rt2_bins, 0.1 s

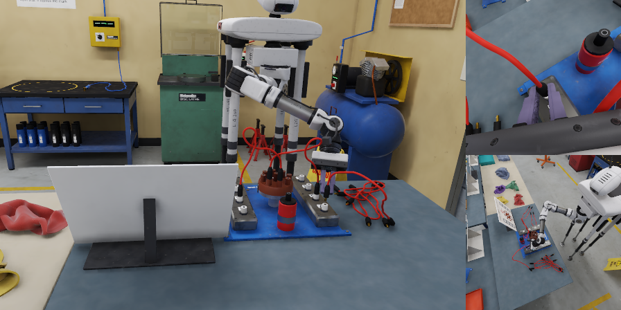R 852 40 120, 63 -22 -74, -34 -94 0, 15. Base. Camera 1870 -416 605, -93 14 -33, 14 99 4

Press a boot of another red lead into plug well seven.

0 128 128 125 128 128 128 255 128 128 128
